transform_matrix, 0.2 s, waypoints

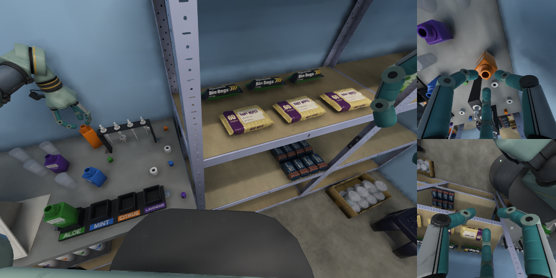R 228 -219 1315, 0 0 -100, -8 100 0, 45, tips 0 -31 147, 26 15 146, -26 15 146. L 561 529 994, -1 0 -100, 87 49 -1, 35, tips 0 26 146, 22 -13 147, -22 -13 146. Base. Camera 103 4 1443, 65 2 -76, 4 -100 0
right matrix: -0.997 -0.082 0.004 0.228 -0.082 0.997 -0.004 -0.219 -0.004 -0.004 -1.000 1.315; gripper: 0.045; thumb: 0.000 -0.031 0.147; index: 0.026 0.015 0.146; middle: -0.026 0.015 0.146
left matrix: -0.493 0.870 -0.007 0.561 0.870 0.493 -0.001 0.529 0.002 -0.006 -1.000 0.994; gripper: 0.035; thumb: 0.000 0.026 0.146; index: 0.022 -0.013 0.147; middle: -0.022 -0.013 0.146
base: 0.000 0.000 0.000

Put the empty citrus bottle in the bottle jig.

right matrix: -0.997 -0.082 0.003 0.228 -0.082 0.997 -0.003 -0.219 -0.003 -0.003 -1.000 1.315; index: 0.026 0.016 0.147; middle: -0.026 0.016 0.147
left matrix: -0.493 0.870 -0.007 0.559 0.870 0.493 -0.001 0.530 0.002 -0.006 -1.000 0.990; gripper: 0.036; index: 0.022 -0.013 0.146
